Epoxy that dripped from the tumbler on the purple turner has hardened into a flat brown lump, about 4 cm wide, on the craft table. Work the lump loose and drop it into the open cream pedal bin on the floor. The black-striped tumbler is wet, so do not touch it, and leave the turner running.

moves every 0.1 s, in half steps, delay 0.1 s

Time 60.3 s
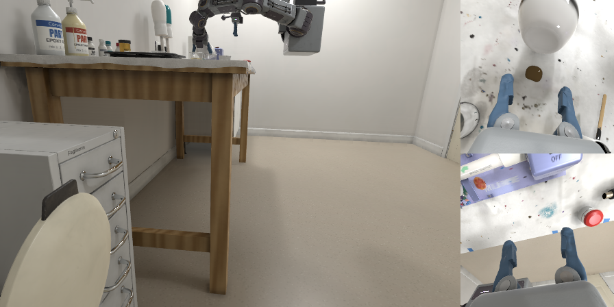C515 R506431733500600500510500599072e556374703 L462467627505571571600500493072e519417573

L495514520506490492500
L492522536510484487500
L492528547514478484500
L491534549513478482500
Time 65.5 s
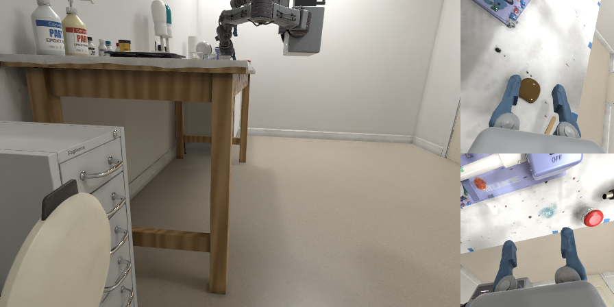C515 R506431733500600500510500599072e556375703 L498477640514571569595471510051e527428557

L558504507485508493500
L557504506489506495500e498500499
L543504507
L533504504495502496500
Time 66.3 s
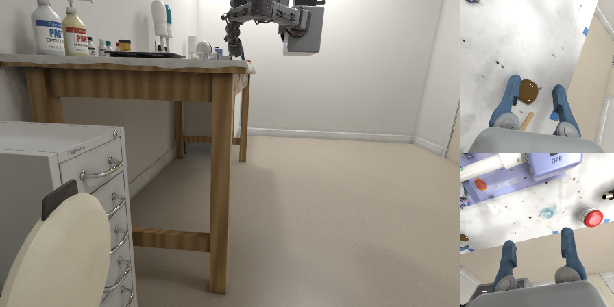C515 R506431733500600500510500599072e556374703 L508477642518577561595471510052e527427557

hold
hold
hold
hold
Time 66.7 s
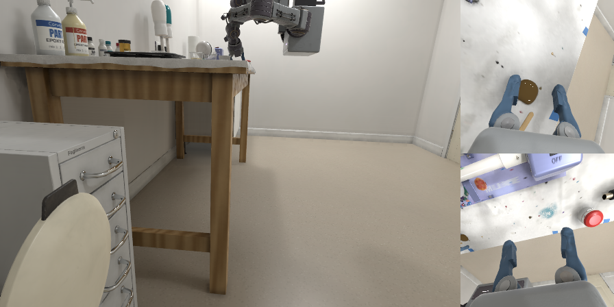C515 R506431733500600500510500599072e556374703 L508477641518577561595471510052e527427557

L510504502
L504500502
L497498501499502497500
L489494499495508496500
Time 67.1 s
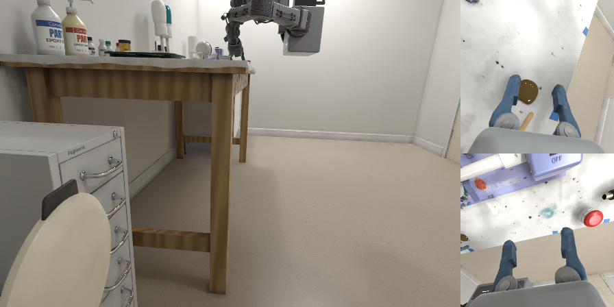C515 R506431733500600500510500599072e556374703 L508477642518577561595470509051e527427558

L483492494492514494500
L480494491488518492500
L484498491485520493500
L492506494489516495500
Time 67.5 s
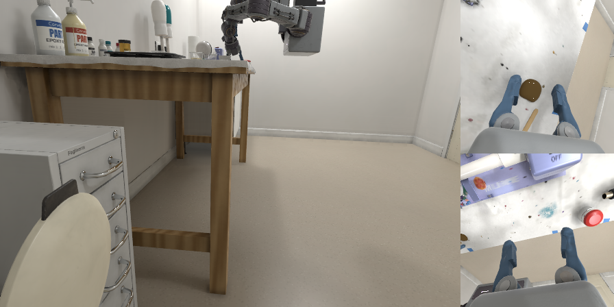C515 R506431733500600500510500599072e556374703 L506476640526580555594467503050e524424561

L499508497493510497500
L507508499
L518504499
L531504499
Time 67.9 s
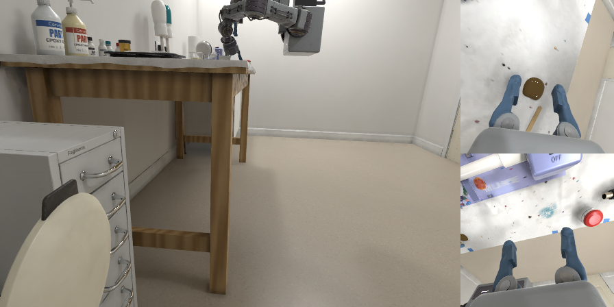C515 R506431733500600500510500599072e556374703 L505477640530581550594466499050e522422566

L545504499
L553504500500502500500
L557504500497502497500
L559504501496502498500
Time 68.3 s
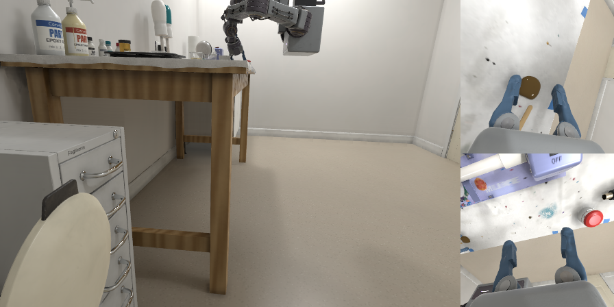C515 R506431733500600500510500599072e556374703 L512477640529582550594467499050e524423563

L556504502493502497500
L556504502492504498500
L557504500490504498500e498502499
L553504500490504498500e496504505
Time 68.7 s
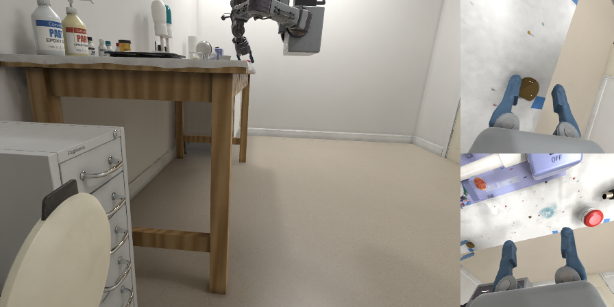C515 R506431733500600500510500599072e556374703 L521477640529584546595468500053e525423561

L557504500491504496500
L546504501
L535504501
L523504502499502497500
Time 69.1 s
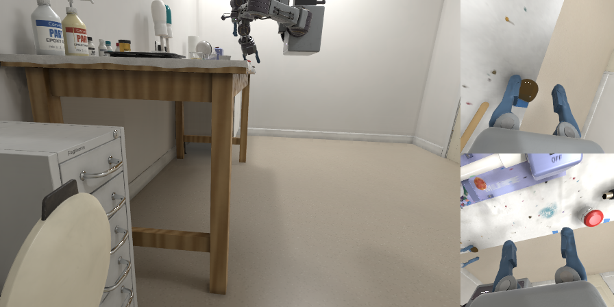C515 R506431733500600500510500599072e556374703 L529477639531586541594467499051e525423561

L514504502
hold
hold
hold
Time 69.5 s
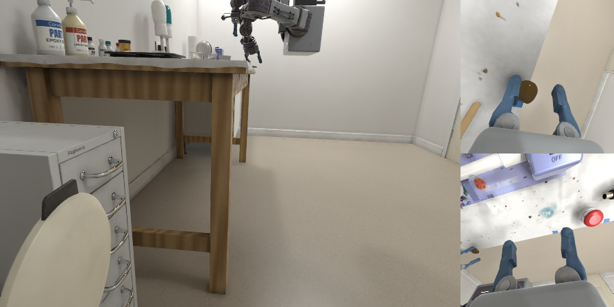C515 R506431733500600500510500599072e556374703 L531477639531586540594467499050e525423561

hold
hold
hold
hold
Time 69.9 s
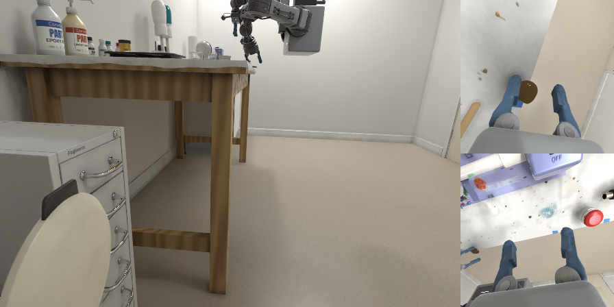C515 R506431733500600500510500599072e556374703 L531477639531586540594467499050e525423561

L499502502
L492498503
L486486502
L481474502500500500500
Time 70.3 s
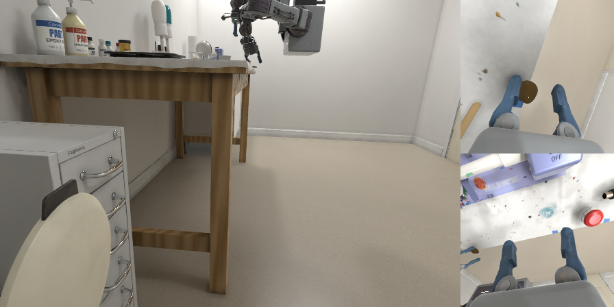C515 R506431733500600500510500599072e556374703 L530477639531586540594466499050e525422561

L487460500502500510500
L496454500502500521500
L504452500505500533500
L509454500504500539500
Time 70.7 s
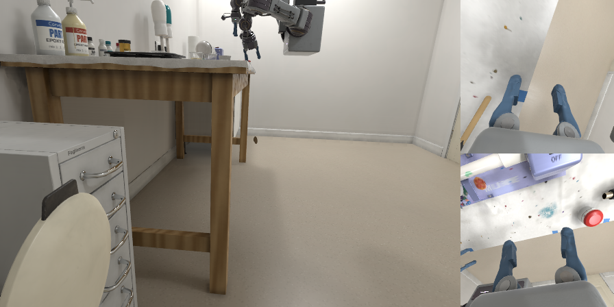C515 R506431733500600500510500599072e556374703 L529470640525588541596473499050e525419561

L509464500504500535500
L509476500502502525500e502500501
L505482503501502518500e471558524
L502486501501500512500e458592534
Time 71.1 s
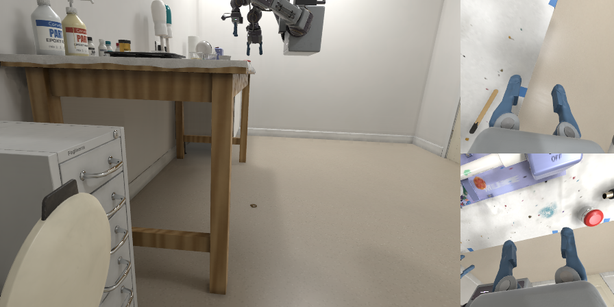C515 R506431733500600500510500599072e556374703 L530464639508590543600492498050e528414559

Le465578528
L498498499
hold
L498500499500500500500
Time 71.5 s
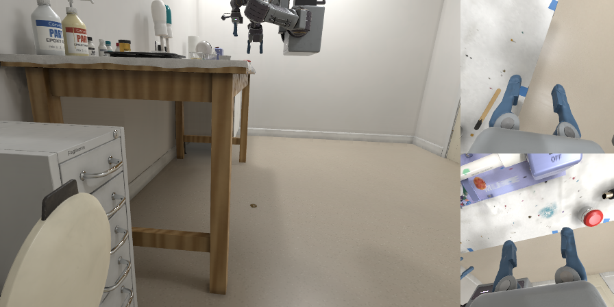C515 R506431733500600500510500599072e556374703 L530463639504590543600496498050e523426563

L500500500
hold
hold
hold
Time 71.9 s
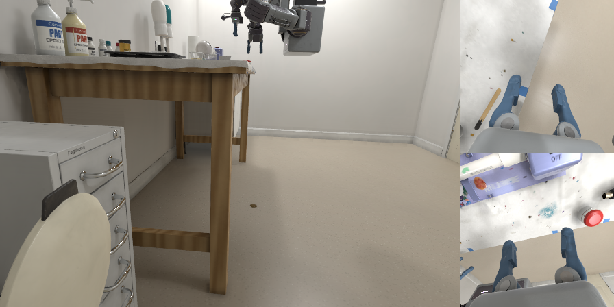C515 R506431733500600500510500599072e556374703 L530463639504590543600496498050e523426563

hold
hold
hold
hold
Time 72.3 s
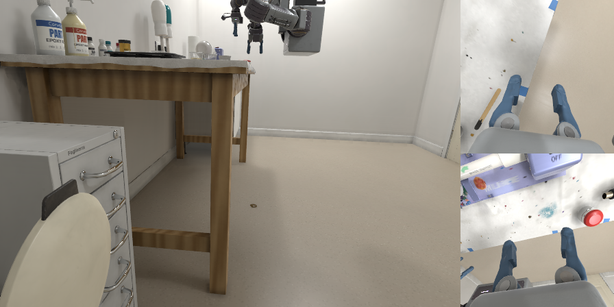C515 R506431733500600500510500599072e556374703 L530463639504590543600496498050e523426563

hold
hold
hold
hold
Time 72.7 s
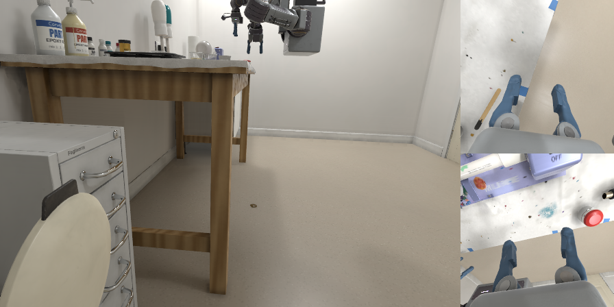C515 R506431733500600500510500599072e556374703 L530463639504590543600496498050e523426563

hold
hold
hold
hold
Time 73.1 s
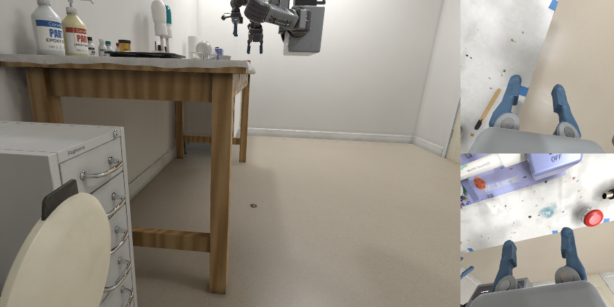C515 R506431733500600500510500599072e556374703 L530463639504590543600496498050e523426563

hold
hold
hold
hold
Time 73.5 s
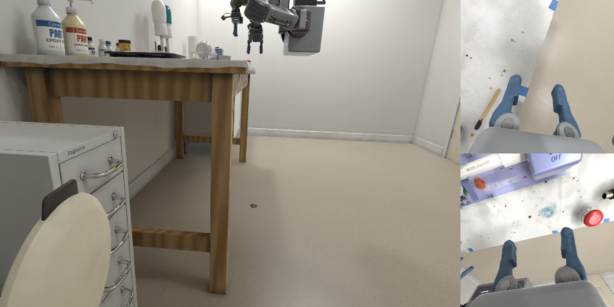C515 R506431733500600500510500599072e556374703 L530463639504590543600496498050e523426563

hold
hold
hold
hold
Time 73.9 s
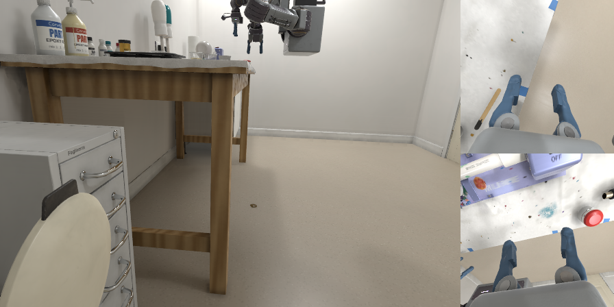C515 R506431733500600500510500599072e556374703 L530463639504590543600496498050e523426563

hold
hold
hold
hold
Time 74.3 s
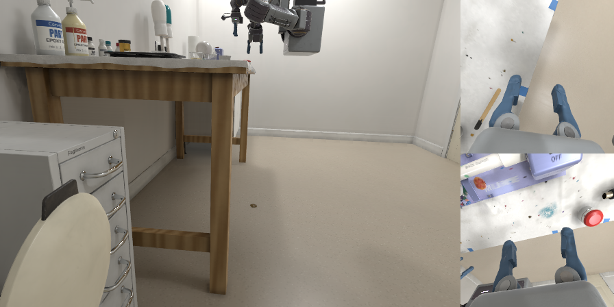C515 R506431733500600500510500599072e556374703 L530463639504590543600496498050e523426563

hold
hold
hold
hold
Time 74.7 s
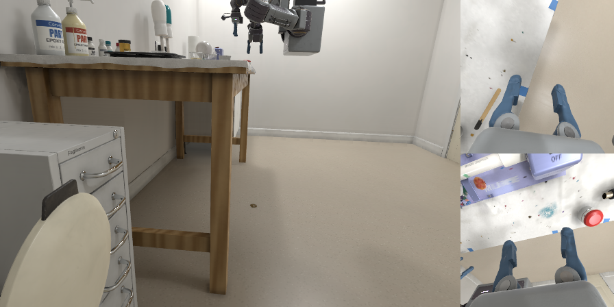C515 R506431733500600500510500599072e556374703 L530463639504590543600496498050e523426563

hold
hold
hold
hold
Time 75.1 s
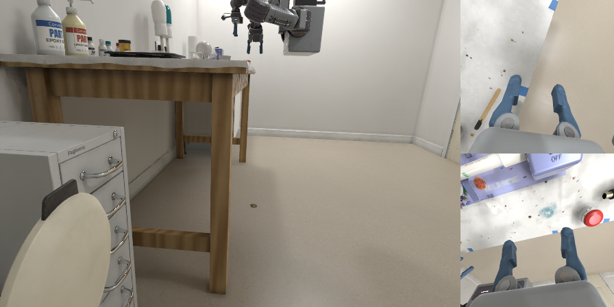C515 R506431733500600500510500599072e556374703 L530463639504590543600496498050e523426563

hold
hold
hold
hold
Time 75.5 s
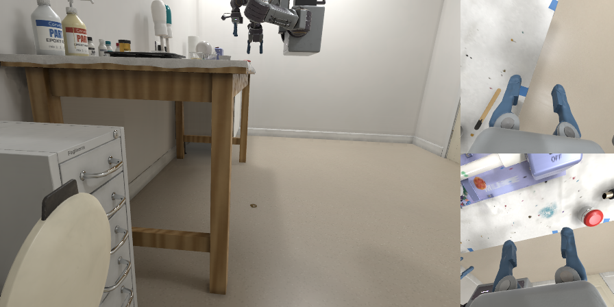C515 R506431733500600500510500599072e556374703 L530463639504590543600496498050e523426563

hold
hold
hold
hold
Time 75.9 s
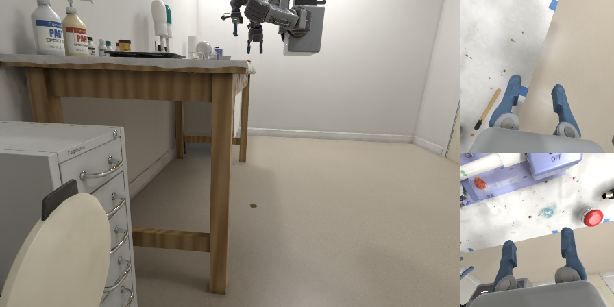C515 R506431733500600500510500599072e556374703 L530463639504590543600496498050e523426563

hold
hold
hold
hold
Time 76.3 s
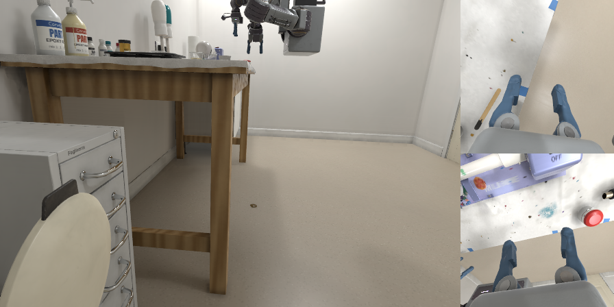C515 R506431733500600500510500599072e556374703 L530463639504590543600496498050e523426563

hold
hold
hold
hold
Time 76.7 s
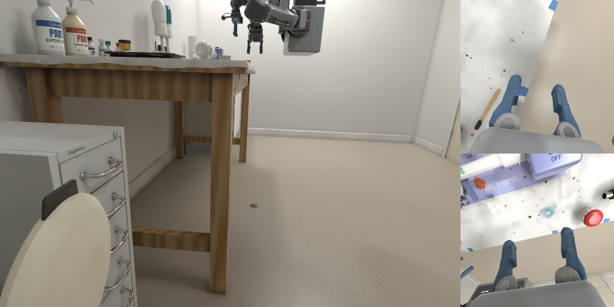C515 R506431733500600500510500599072e556374703 L530463639504590543600496498050e523426563

hold
hold
hold
hold
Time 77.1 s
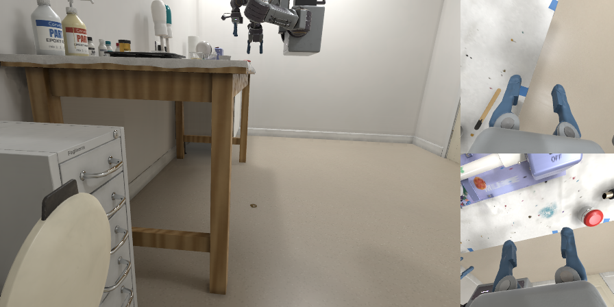C515 R506431733500600500510500599072e556374703 L530463639504590543600496498050e523426563

hold
hold
hold
hold
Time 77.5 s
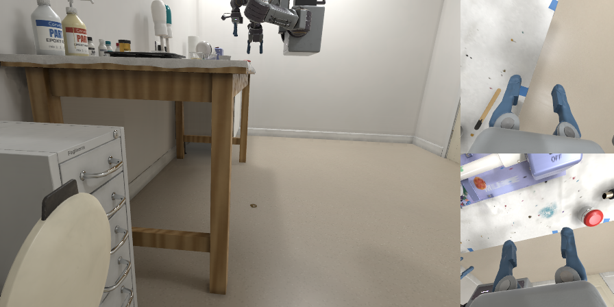C515 R506431733500600500510500599072e556374703 L530463639504590543600496498050e523426563

hold
hold
hold
hold
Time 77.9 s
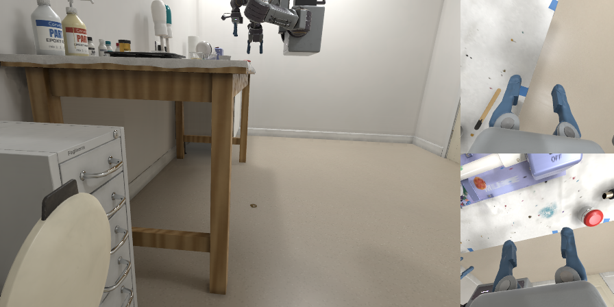C515 R506431733500600500510500599072e556374703 L530463639504590543600496498050e523426563

hold
hold
hold
hold
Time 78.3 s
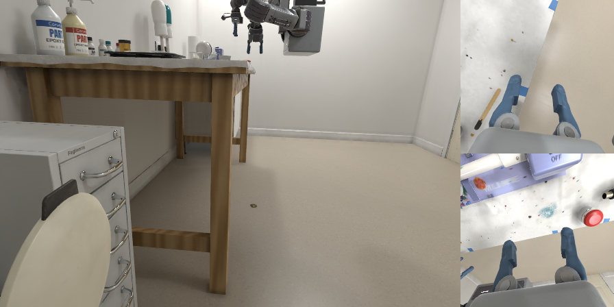C515 R506431733500600500510500599072e556374703 L530463639504590543600496498050e523426563

hold
hold
hold
hold
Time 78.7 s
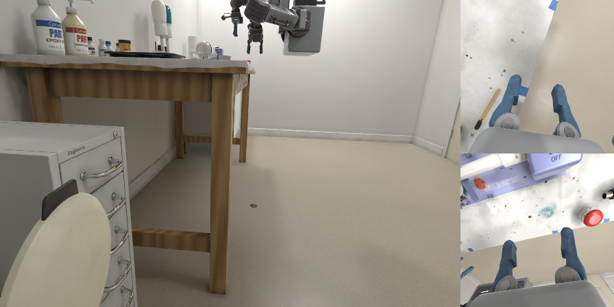C515 R506431733500600500510500599072e556374703 L530463639504590543600496498050e523426563

hold
hold
hold
hold
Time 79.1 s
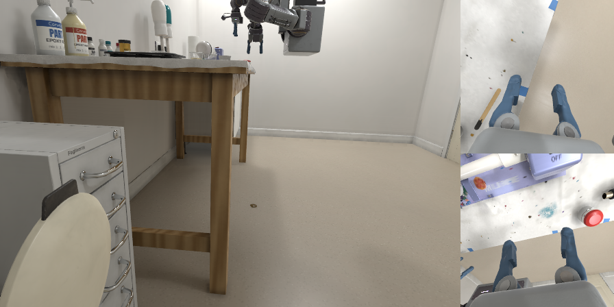C515 R506431733500600500510500599072e556374703 L530463639504590543600496498050e523426563

hold
hold
hold
hold
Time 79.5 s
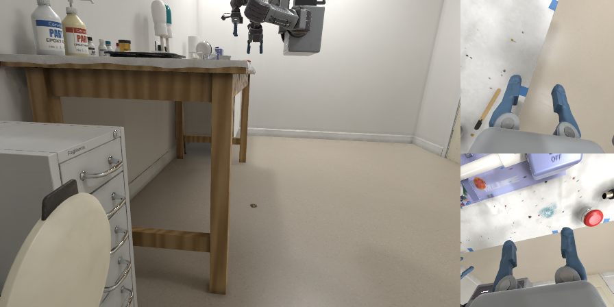C515 R506431733500600500510500599072e556374703 L530463639504590543600496498050e523426563

hold
hold
hold
hold
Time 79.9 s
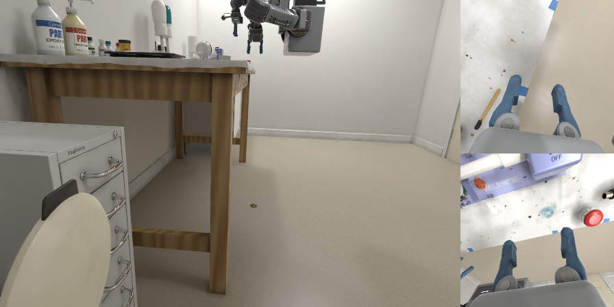C515 R506431733500600500510500599072e556374703 L530463639504590543600496498050e523426563

hold
hold
hold
hold
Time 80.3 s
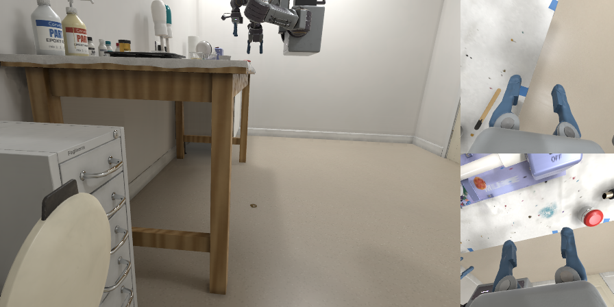C515 R506431733500600500510500599072e556374703 L530463639504590543600496498050e523426563

hold
hold
hold
hold
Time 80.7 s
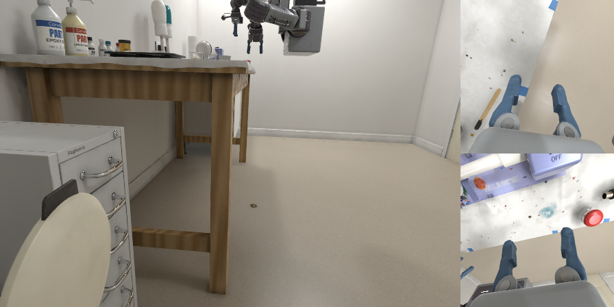C515 R506431733500600500510500599072e556374703 L530463639504590543600496498050e523426563

hold
hold
hold
hold
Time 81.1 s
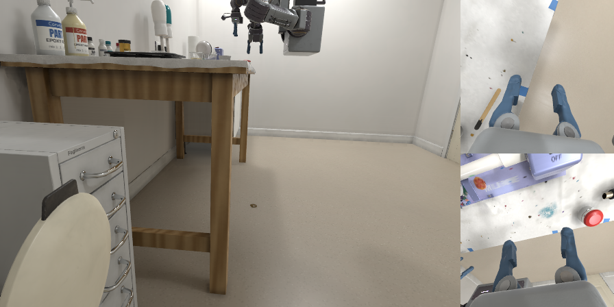C515 R506431733500600500510500599072e556374703 L530463639504590543600496498050e523426563

hold
hold
hold
hold
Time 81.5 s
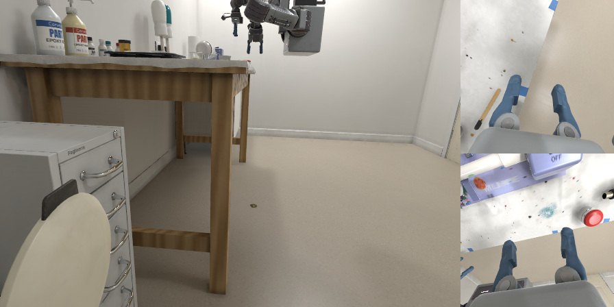C515 R506431733500600500510500599072e556374703 L530463639504590543600496498050e523426563

hold
hold
hold
hold
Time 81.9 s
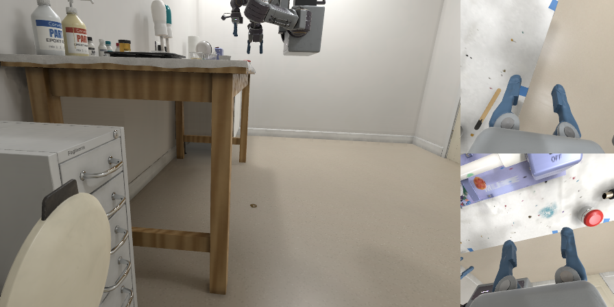C515 R506431733500600500510500599072e556374703 L530463639504590543600496498050e523426563

hold
hold
hold
hold
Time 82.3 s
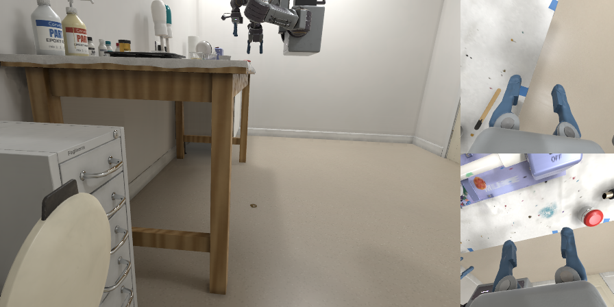C515 R506431733500600500510500599072e556374703 L530463639504590543600496498050e523426563

hold
hold
hold
hold
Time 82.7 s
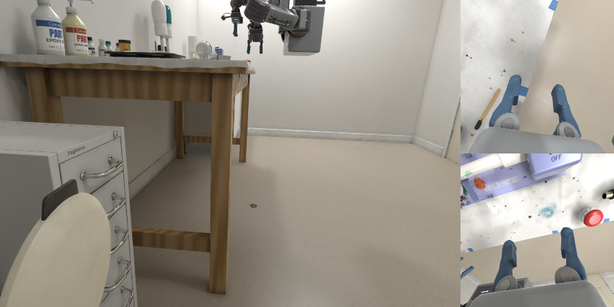C515 R506431733500600500510500599072e556374703 L530463639504590543600496498050e523426563

hold
hold
hold
hold
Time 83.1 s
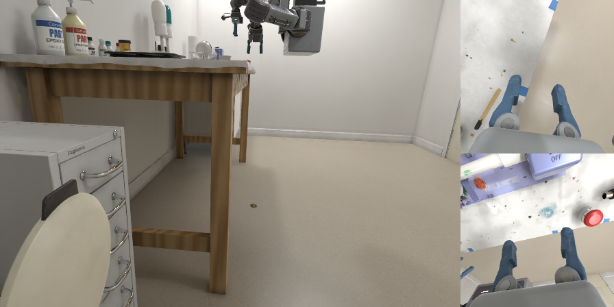C515 R506431733500600500510500599072e556374703 L530463639504590543600496498050e523426563

hold
hold
hold
hold
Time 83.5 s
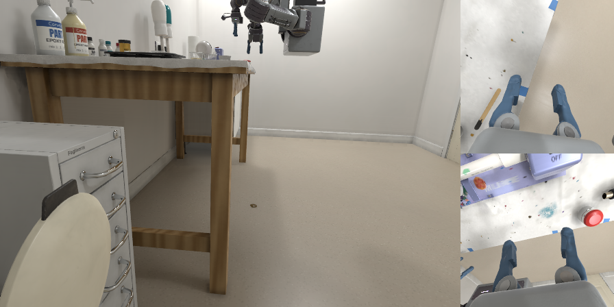C515 R506431733500600500510500599072e556374703 L530463639504590543600496498050e523426563

hold
hold
hold
hold
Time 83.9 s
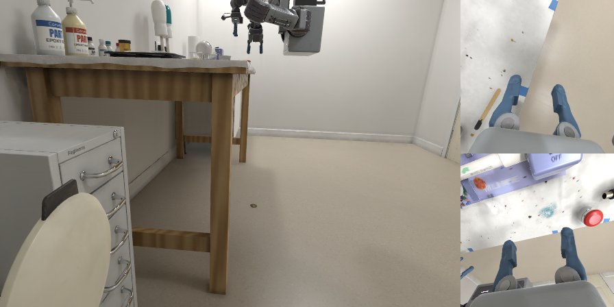C515 R506431733500600500510500599072e556374703 L530463639504590543600496498050e523426563

hold
hold
hold
hold
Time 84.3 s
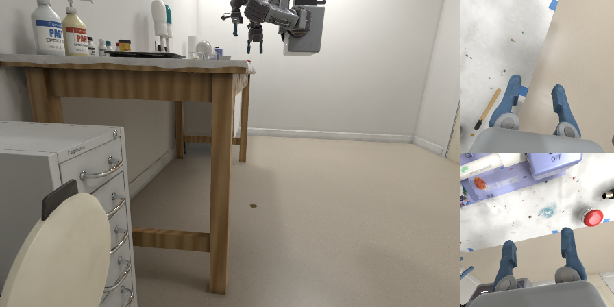C515 R506431733500600500510500599072e556374703 L530463639504590543600496498050e523426563

hold
hold
hold
hold
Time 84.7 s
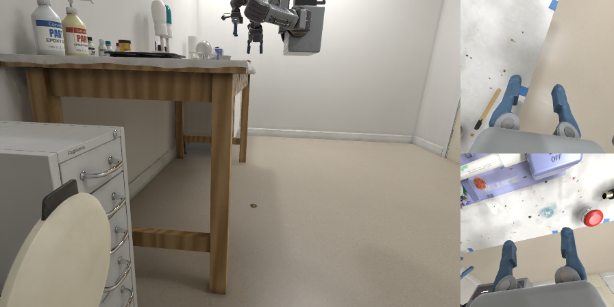C515 R506431733500600500510500599072e556374703 L530463639504590543600496498050e523426563

hold
hold
hold
hold
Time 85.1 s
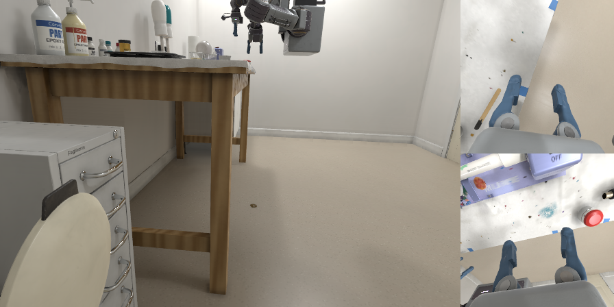C515 R506431733500600500510500599072e556374703 L530463639504590543600496498050e523426563

hold
hold
hold
hold
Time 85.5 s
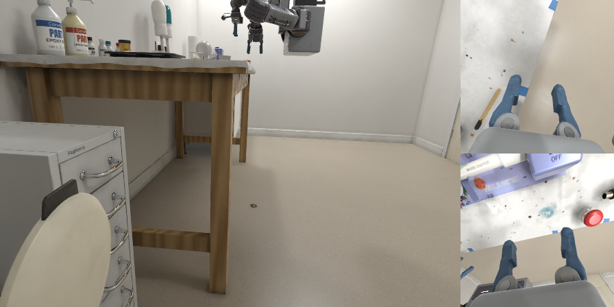C515 R506431733500600500510500599072e556374703 L530463639504590543600496498050e523426563

hold
hold
hold
hold
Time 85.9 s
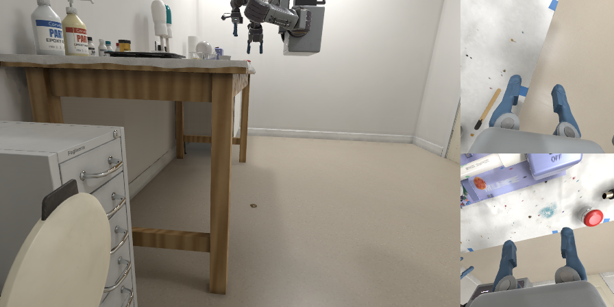C515 R506431733500600500510500599072e556374703 L530463639504590543600496498050e523426563

hold
hold
hold
hold
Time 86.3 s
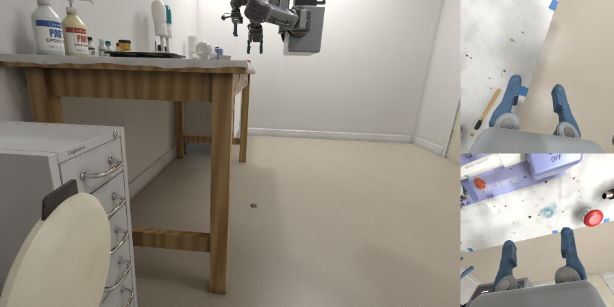C515 R506431733500600500510500599072e556374703 L530463639504590543600496498050e523426563

hold
hold
hold
hold
